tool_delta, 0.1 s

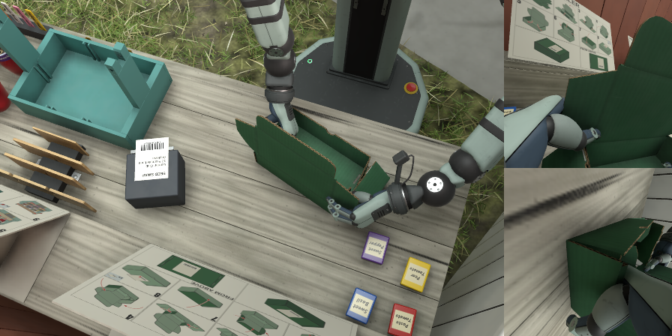R -72 1086 483, -62 66 -42, 73 28 -63, 38, tips 11 9 103, 17 58 106, 3 61 106, -9 39 52. L 63 1018 323, -79 42 46, 53 7 84, 0, tips 12 -35 104, 19 -44 105, 6 -45 105, -8 -37 47. Base. Camera 1111, -10 93 36, 99 10 0

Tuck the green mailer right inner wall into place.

R501501501500499500496t501506501i500495499m500496500r500500499 L497502503499500499500t503473485i496518490m498515490r500500500 B500500500
